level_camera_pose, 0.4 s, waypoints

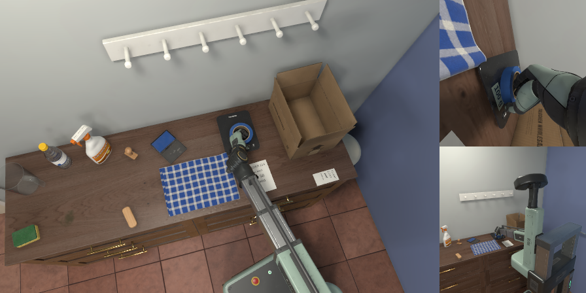R 121 1356 578, 56 76 33, -51 0 86, 27, tips 15 27 125, 21 69 125, 4 69 125, -13 69 121. Camera 2218, 0 93 38, 100 0 0
R530839395556576533449500586027t500500500i500500500m500500500r500500500

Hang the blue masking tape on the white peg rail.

R530839395556576533449500586012t500508500i500492500m500492500r500492500
